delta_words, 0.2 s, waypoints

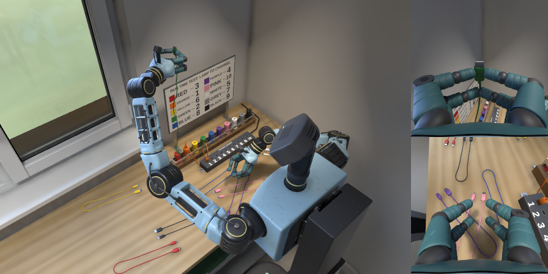R 112 1189 979, -62 71 -34, -48 0 88, 21, tips 18 -19 131, 19 18 131, -19 19 131, -19 -19 131. L -109 634 1060, 45 0 89, 89 0 -45, 10, tips 19 13 108, 19 -13 108, -19 -6 109, -19 6 109. Base. Camera 1294, -1 70 71, 100 2 0

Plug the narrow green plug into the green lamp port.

R right 16 up 9 away 9 tipaway 0 open 1t500500500i500500500m500500500r500500500 L right 34 down 10 near 24 cw 9 close 10t500499499i500503498m500504497r500495497 B500500500
